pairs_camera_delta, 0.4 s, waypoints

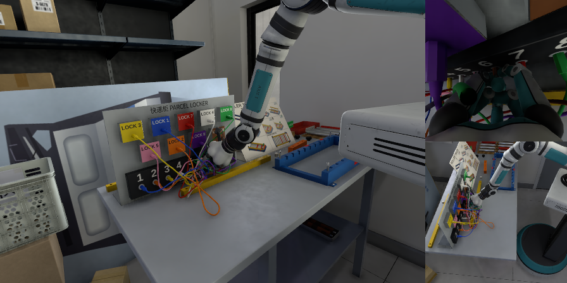R -35 99 881, -60 53 60, 58 80 -13, 26, tips 0 17 122, 10 4 143, -15 -21 74, 13 -14 97, -14 2 145. Base. Camera 386, -7 -96 -27

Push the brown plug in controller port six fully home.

position x=+3 y=+3 z=-4 rotation rx=+0.1 ry=+0.1 rz=+0.1 grip=+7 thumb thumb_x=+0 thumb_y=+11 thumb_z=-19 index index_x=-14 index_y=-1 index_z=-8 middle middle_x=+2 middle_y=+2 middle_z=+15 ring ring_x=-1 ring_y=-2 ring_z=-4 little little_x=+18 little_y=+2 little_z=-11 | base forward=+0 left=+0 turn_left=+0.0
